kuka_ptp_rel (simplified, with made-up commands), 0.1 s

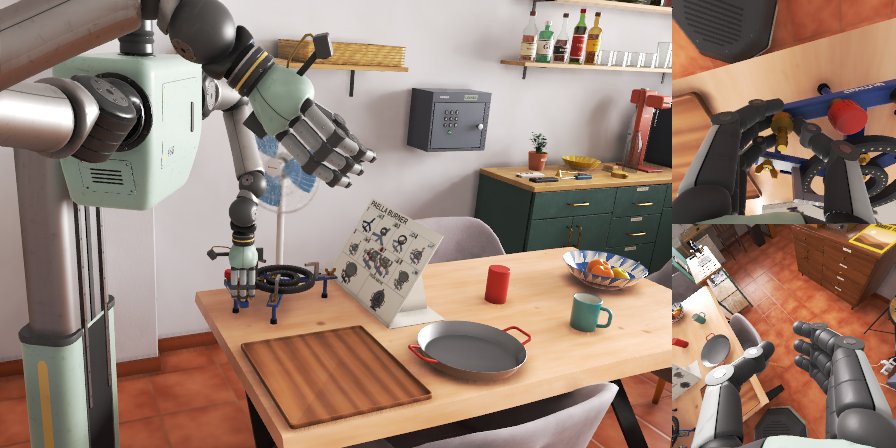R joints 53 102 -15 131 -69 4 -131, 495 -410 642, 79 9 -60, -4 -98 -19, 22, tips 0 -20 144, 23 19 147, 0 19 147, -23 19 147. L joints -3 88 -63 128 -30 -37 30, 173 385 89, 1 1 -100, -21 98 0, 19, tips 0 17 144, 23 -9 144, 0 -20 147, -23 -9 144. Torso joints 882. Base. Camera 538 -1171 789, -7 95 -29, 99 10 6

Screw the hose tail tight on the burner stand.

R: GRIP(21.8)
L: PTP_REL {A1 -0.02, A2 -0.28, A3 -0.02, A4 0.00, A5 -0.05, A6 -0.46, A7 -3.32}
L: GRIP(17.6)
L: SET_thumb({thumb_x 0.0, thumb_y 3.2, thumb_z 0.1})
L: SET_middle({middle_x 0.0, middle_y -4.0, middle_z 1.0})
